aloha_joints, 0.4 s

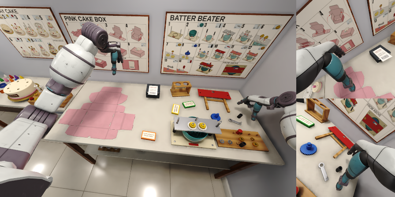R joints 28 46 0 72 61 -65 -31, 686 -625 93, 0 0 -100, 96 27 0, 84, tips 21 -14 152, 22 128 153, 8 54 94. L joints 53 39 -26 103 39 -92 28, 743 286 348, 0 0 -100, -100 0 0, 119, tips 21 13 152, 30 -130 154, 6 -130 154. Torso joints 568. Base. Camera 106 10 748, 68 8 -73, 12 -99 0
[0.923, 0.675, -0.459, 1.792, 0.674, -1.612, 0.495, 1.00, 0.021, 0.013, 0.152, 0.030, -0.130, 0.154, 0.006, -0.130, 0.154, 0.480, 0.798, 0.000, 1.259, 1.059, -1.141, -0.544, 0.71, 0.021, -0.014, 0.152, 0.022, 0.128, 0.153, 0.008, 0.054, 0.094, 0.568, 0.000, 0.000, 0.000]

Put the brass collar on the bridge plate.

[0.922, 0.676, -0.459, 1.793, 0.674, -1.612, 0.496, 1.00, 0.021, 0.013, 0.152, 0.030, -0.130, 0.154, 0.006, -0.130, 0.154, 0.486, 0.815, 0.005, 1.290, 1.062, -1.169, -0.518, 0.59, 0.021, -0.001, 0.153, 0.021, 0.120, 0.154, 0.009, 0.054, 0.094, 0.569, 0.000, 0.000, 0.000]
